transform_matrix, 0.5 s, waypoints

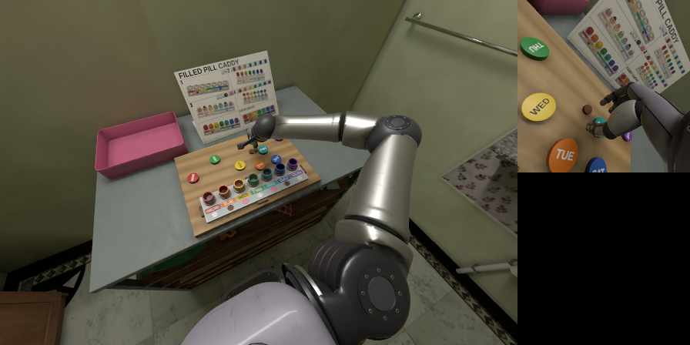R 558 -224 83, 1 0 -100, 100 -10 1, 25, tips 12 14 104, 13 65 106, 5 37 62, -8 34 55. Base. Head -26 55. Camera 116 -34 591, 51 -25 -82, -44 -90 0
matrix: 0.099 0.995 0.011 0.558 0.995 -0.099 -0.001 -0.224 0.000 0.011 -1.000 0.083; gripper: 0.025; thumb: 0.012 0.014 0.104; index: 0.013 0.065 0.106; middle: 0.005 0.037 0.062; ring: -0.008 0.034 0.055
base: 0.000 0.000 0.000
head: -0.456 0.960

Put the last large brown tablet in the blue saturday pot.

matrix: 0.093 0.996 0.019 0.582 0.996 -0.093 0.002 -0.226 0.004 0.018 -1.000 0.054; thumb: 0.013 0.013 0.105
